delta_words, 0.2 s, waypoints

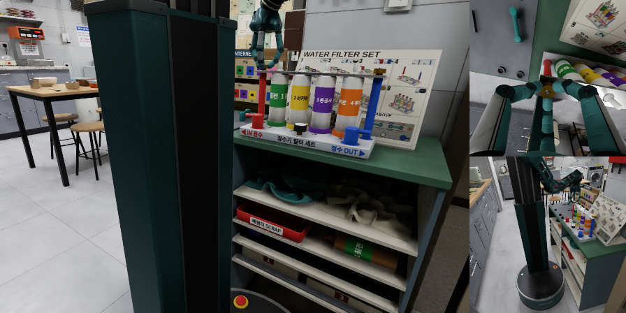R 92 7 858, 0 100 -1, 63 -1 -78, 21, tips 0 -19 151, 16 9 151, -17 10 152. Base. Camera 983, 1 35 94, 100 -2 0

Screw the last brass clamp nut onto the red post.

R up 1 cw 28 close 13t500499500i500500501m499500500
